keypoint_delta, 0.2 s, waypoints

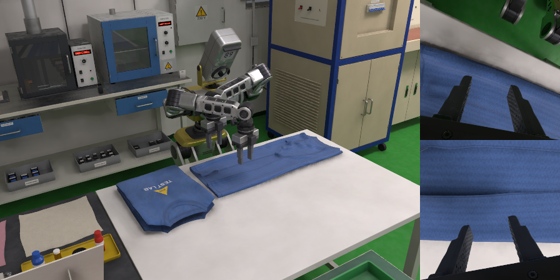R 118 761 1401, 0 100 0, 72 0 69, 48. L -6 762 1550, 0 100 0, 76 0 65, 48. Base. Camera 854, -1 43 90, 100 3 0

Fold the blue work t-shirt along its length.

R502501502499499499500499498 L495501497497500503502500498 B501500500
